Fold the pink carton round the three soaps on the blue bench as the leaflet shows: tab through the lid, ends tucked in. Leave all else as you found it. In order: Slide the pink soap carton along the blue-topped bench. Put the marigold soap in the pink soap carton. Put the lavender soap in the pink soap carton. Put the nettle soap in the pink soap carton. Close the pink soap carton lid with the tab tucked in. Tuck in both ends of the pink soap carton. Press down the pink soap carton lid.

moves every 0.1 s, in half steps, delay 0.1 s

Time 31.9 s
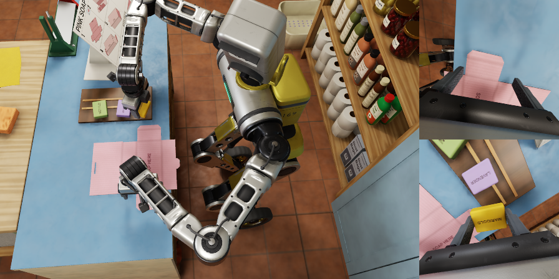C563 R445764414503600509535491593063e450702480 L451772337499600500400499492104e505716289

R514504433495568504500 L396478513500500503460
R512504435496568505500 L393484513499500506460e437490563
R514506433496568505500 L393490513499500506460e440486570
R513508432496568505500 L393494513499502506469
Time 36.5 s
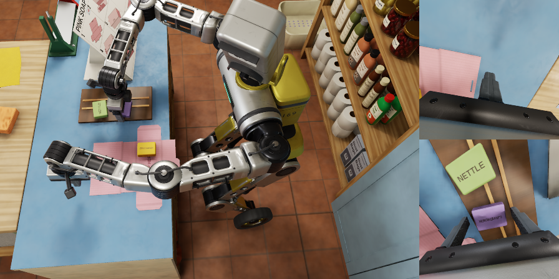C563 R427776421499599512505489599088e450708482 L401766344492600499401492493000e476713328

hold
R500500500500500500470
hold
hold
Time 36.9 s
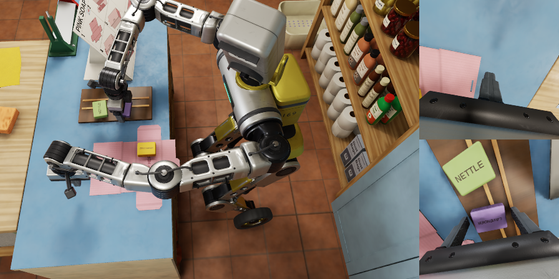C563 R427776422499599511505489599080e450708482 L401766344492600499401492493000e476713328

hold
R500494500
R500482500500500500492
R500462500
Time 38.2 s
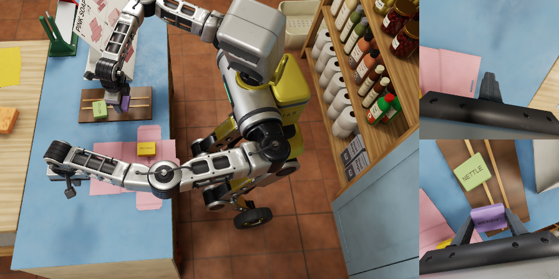C563 R428765418500599511514489598063e450703481 L401766344492600499401492493000e476713328

R551496397494576502500
R551498397492578503500
R550500395494578505500
R549502396494578505500e503488414
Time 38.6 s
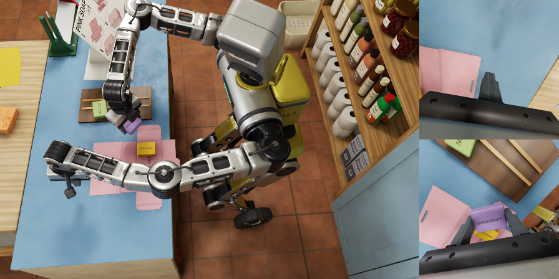C563 R439764396503600506565493576063e447702463 L401766344492600499401492493000e476713329

R548508399495578506500
R544526407496578505500
R539546420496572505500
R522554452498546504500
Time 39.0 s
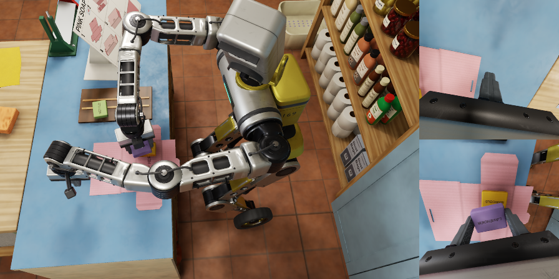C563 R449767374502600502596498528063e448701444 L401766344492600499401492493000e476713329

R509550481
R502540499
R500528503500500500515
R498516501
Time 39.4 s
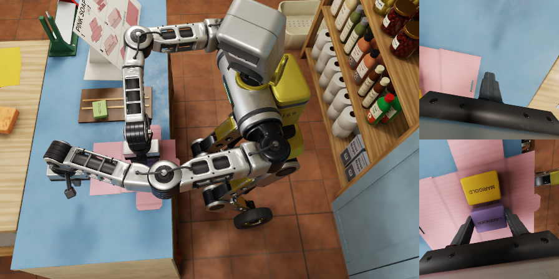C563 R452777368500600500600500508063e449706437 L401766344492600499401492493000e476713329

hold
hold
hold
hold
R500470503
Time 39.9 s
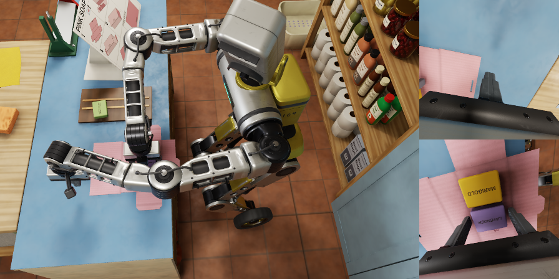C563 R452779368500600501600500508078e449707437 L401766344492600499401492493000e476713328

R493442507500504500510
R472434530500526503500
R448446555501550504500
R432464573502562503500
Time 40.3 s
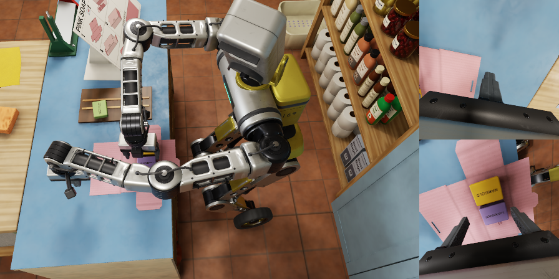C563 R448768372499600500600501495088e449701441 L401766344492600499401492493000e476713328

R427482580502564503500
R424492582504564505500e498484563
R423496585505564504500
R423498585505564504500
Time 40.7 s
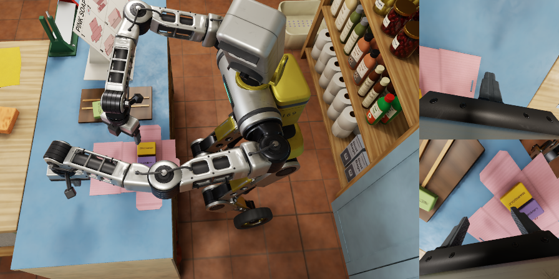C563 R433764389497600503586504450088e448697456 L401766344492600499401492493000e476713328

R425502584507564503500
R426502583506564501500
R426504583506564501500
R425508584506562501500
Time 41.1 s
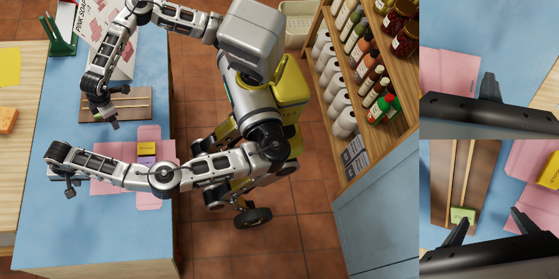C563 R416764407499600508553507415088e448697466 L401766344492600499401492493000e476713328

R430508577506558501500
R456504549504536502500
hold
R500500500501502502500
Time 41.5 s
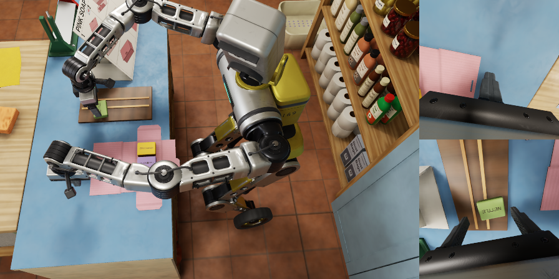C563 R405765421502599511521510403088e448699470 L401766344492600499401492493000e476713328

hold
hold
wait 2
R499500498
R500500497
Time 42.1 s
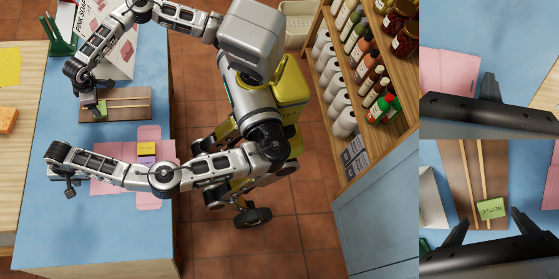C563 R405766421501599511521511403088e448699470 L401766344492600499401492493000e476713328

R500500497
hold
hold
hold
R503528500500498503500
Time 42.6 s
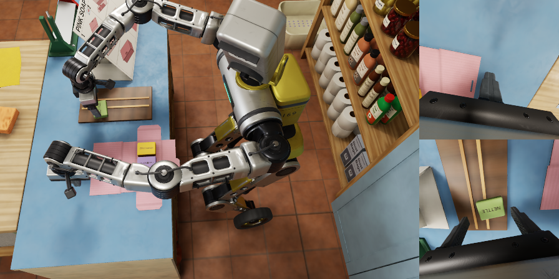C563 R405765420501599511521511403088e448699470 L401766344492600499401492493000e476713328

R504554499499498506500
R504556502501500504500
R502538503e499508498
R500518503
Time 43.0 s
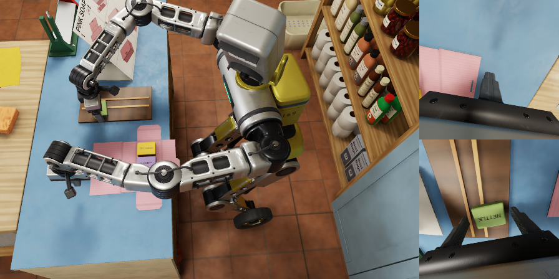C563 R406775420498599511521511403088e448703471 L401766344492600499401492493000e476713328

R500504500
R500500500
R500500500500500500470
hold
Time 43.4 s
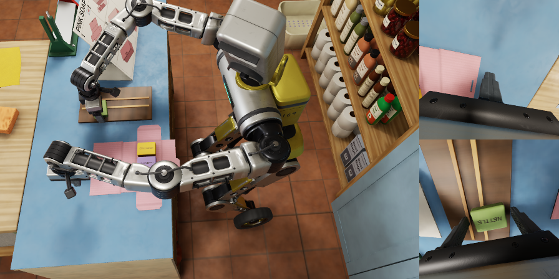C563 R406776421498599511521511403088e448703470 L401766344492600499401492493000e476713328

hold
hold
R500498500
R500488500500500500492
R500474500
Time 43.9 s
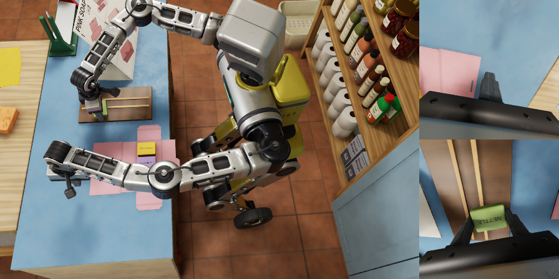C563 R406776421498599511521512403063e448703470 L401766344492600499401492493000e476713328

R500450500
R500436500
R500454500
R500482500
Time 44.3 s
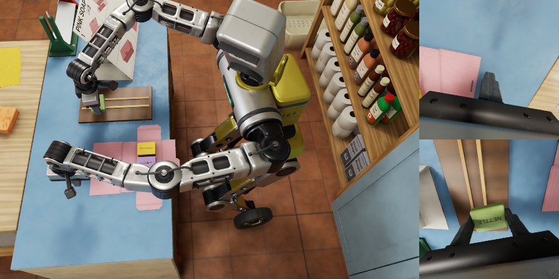C563 R406765421498599511521511403063e449699471 L401766344492600499401492493000e476713329

hold
hold
R526498461497478500500
R554498424496454498500
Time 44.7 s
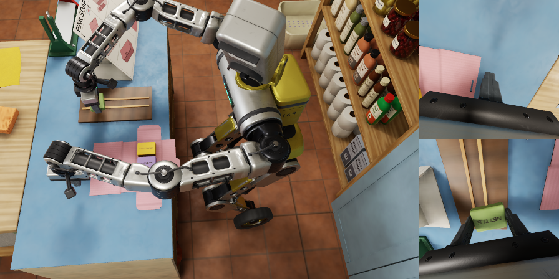C563 R406765420498599511523511403063e449698471 L401766344492600499401492493000e476713329

R567498408497444500500
R564498407496446498500
R563498410495446496500
R565498409495446496500
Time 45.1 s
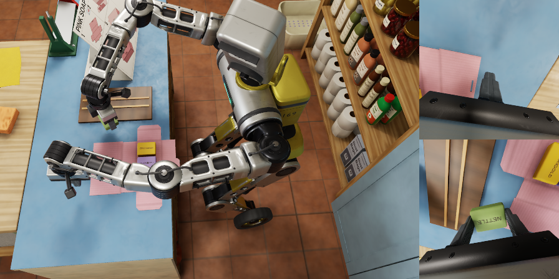C563 R420764400496600507559508420063e448697464 L401766344492600499401492493000e476713329

R565498409496446498500e501496440
R565500409498444497500e504500433
R565500409496444495500e507504431
R565504409496446495500
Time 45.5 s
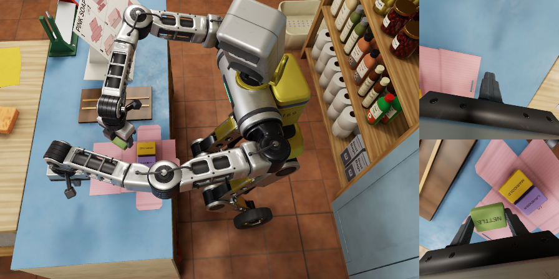C563 R435764378496600503589505455063e449697447 L401766344492600499401492493000e476713329

R565504409496446495500
R565510412498446497490
R562526418499446496500
R555542429499450496500 L500502500
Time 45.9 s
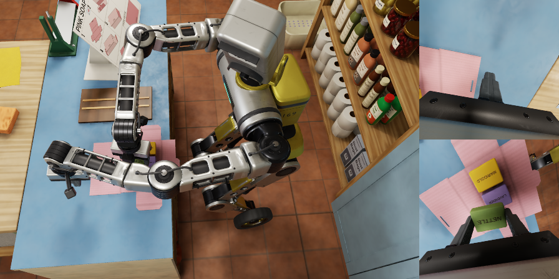C563 R447766361498600501599502489063e451700434 L401766344492600499401492493000e476713329

R535550455498468497500 L500514500
R513548483 L503526500
R502540499 L504532502
R500530500 L506534501
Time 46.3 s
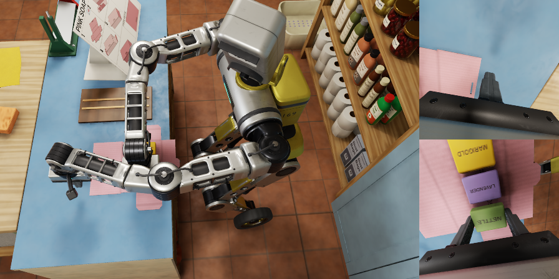C563 R453776353500600500600500509063e454707424 L402769344492600499401492493000e476715328

R500520500 L504534499
R498514501 L503530500502498499500
L501520502
L500508500500500500500
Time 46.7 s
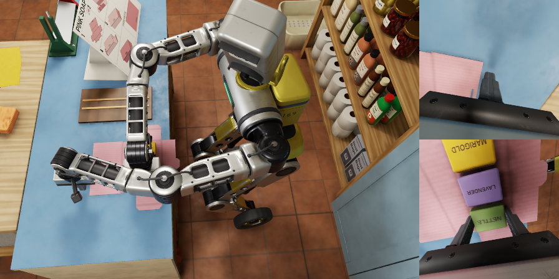C563 R453779353500600500600500508063e454709424 L403776344493600500401493492000e476718327

hold
hold
L500512500
L501524502
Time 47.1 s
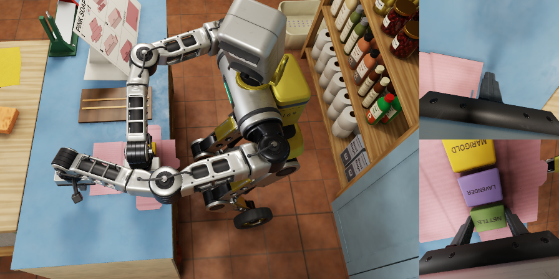C563 R453779353500600500600500508063e454709424 L403777344493600499401493492000e476719327

L503526500
L502516499
L506506498
L513502501
